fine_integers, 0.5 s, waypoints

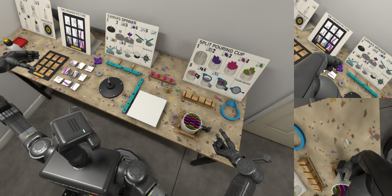R 363 -595 141, 88 43 -17, -13 -14 -98, 34, tips 15 13 124, 15 80 126, 6 44 74, -10 40 66, -21 39 60. L 446 365 382, 42 -78 -47, -84 -53 13, 96, tips 15 12 123, 21 -106 124, 4 -106 125, -13 -107 122, -28 -104 102. Camera 99 -282 899, 45 12 -88, 23 -97 -2
36349,-59523,14065,-15820,9128,-8536,3366,1540,1337,12443,1506,8031,12550,621,4377,7425,-968,4003,6555,-2118,3881,5995,44637,36469,38238,20346,-10178,11236,9600,1501,1196,12309,2111,-10563,12425,397,-10617,12530,-1256,-10692,12154,-2814,-10436,10223

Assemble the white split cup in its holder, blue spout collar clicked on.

42923,-63418,12662,-21383,5599,-6895,3348,1528,1351,12444,1510,8065,12552,622,4307,7362,-972,4012,6570,-2091,3872,5988,44661,36381,38257,20342,-10180,11233,9600,1501,1194,12310,2112,-10562,12425,397,-10616,12531,-1257,-10691,12153,-2815,-10435,10223
